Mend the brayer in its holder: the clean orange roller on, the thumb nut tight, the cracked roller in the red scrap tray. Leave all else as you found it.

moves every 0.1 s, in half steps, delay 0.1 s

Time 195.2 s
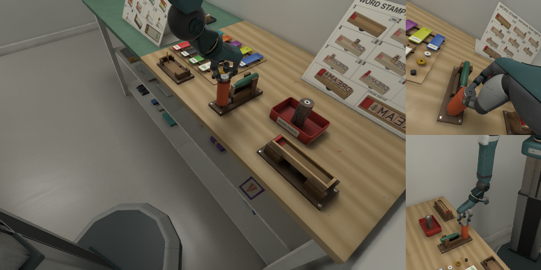C551 R514593383496598519595498531009t514531623i517566625m507545563e477456351

R502500498t500499500i500501500
Ri499501500
Rt501498500i500503500
Rt501497500i500503500
Ri500503500
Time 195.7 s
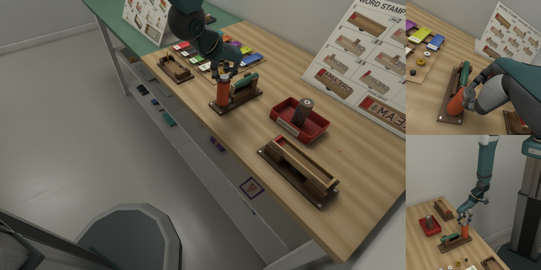C551 R514593382496598519595498531014t514528624i516569625m507545563e477456351

R500496500498498500500t501489500i500507500m500499502
R500482502494492500500t501479500i500519500m500499506
R500464502490486497500t500479500i499517500m500498507
R498442502488484497500t500486500m500499507
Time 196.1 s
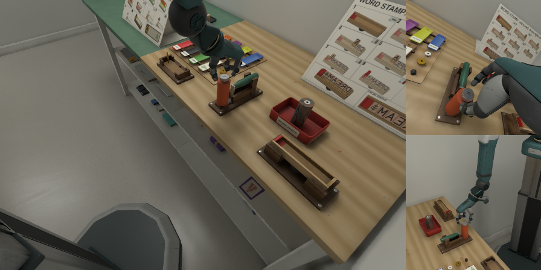C551 R515590383496599516594498535034t515514624i516582625m507543567e476454351

R498426502488484497500m500500505
R500416502486482495500m500501504
R500416504486482495500
R498430504488482495500
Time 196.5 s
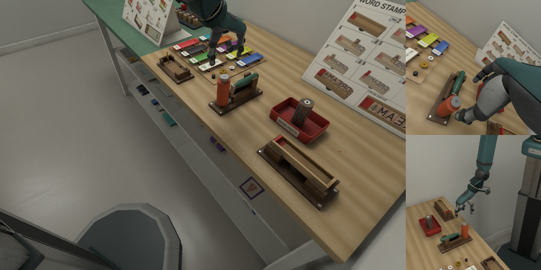C551 R515572383498600506588499548047t515504624i515589625m507543574e471436349

R498450502488482495500
R500472502492488497500
hold
hold
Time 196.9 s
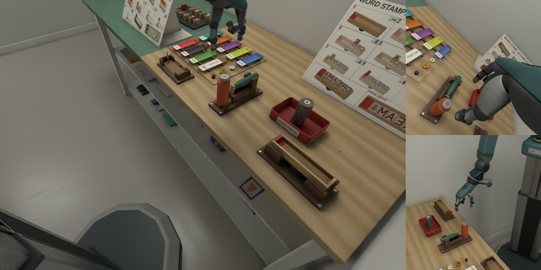C551 R514565383500600500583500555047t515504624i515589625m507544574e468430347

hold
hold
hold
hold
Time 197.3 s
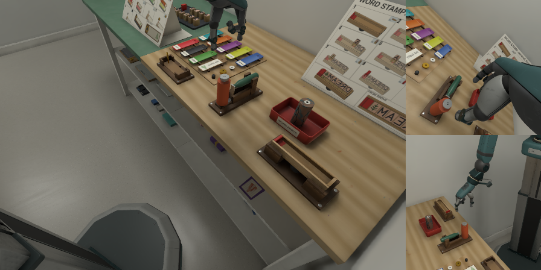C551 R514565383500600500583500555047t515504624i515589625m507544574e468430347

hold
hold
hold
hold
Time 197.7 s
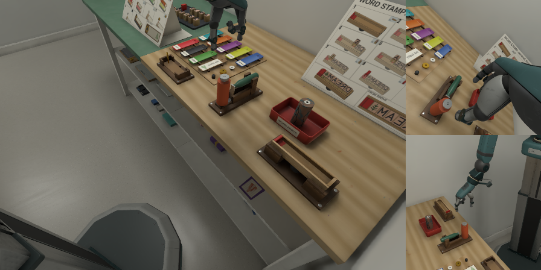C551 R514565383500600500583500555047t515504624i515589625m507544574e468430347

done
